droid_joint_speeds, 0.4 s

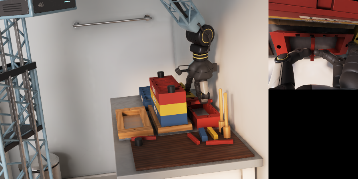R joints 18 83 41 88 -65 37 -63, 716 170 76, -7 14 -99, -41 90 16, 5, tips 0 -17 158, 30 114 165, 0 11 160, -30 118 163. Torso joints 819. Base. Camera 1042 -1423 537, -35 91 -24, 94 34 -9

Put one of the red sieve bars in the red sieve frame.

[-0.02, 0.04, -0.02, -0.04, 0.00, -0.02, -0.01, 0.98, 0.000, 0.000, 0.000, 0.000, 0.000, 0.000, 0.000, 0.000, 0.000, 0.000, 0.000, 0.000, -0.001, 0.000, 0.000, 0.000]
